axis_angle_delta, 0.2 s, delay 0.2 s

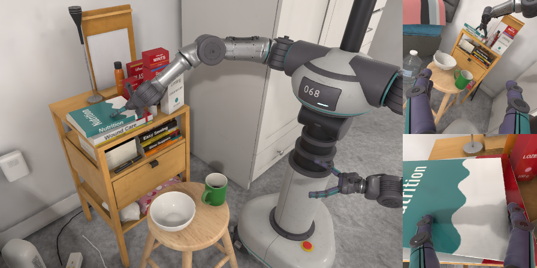R 415 -511 752, 8 -76 -64, -100 -7 -4, 83, tips 0 -51 96, 8 49 97, -8 50 97. L 225 97 736, 37 -92 -14, -82 -39 41, 83, tips 0 50 96, 8 -49 97, -8 -49 97. Camera 836 272 1270, -58 -57 -58, -71 70 2

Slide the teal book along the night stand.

right position: 0.9 1.8 -0.6; rotation: 0.28 0.90 0.32 1.1; gripper: 7.5; thumb: 0.0 0.1 0.0; index: 0.0 0.0 0.0; middle: 0.0 -0.5 0.2
left position: 0.1 0.0 0.0; rotation: 0.42 0.83 0.37 0.1
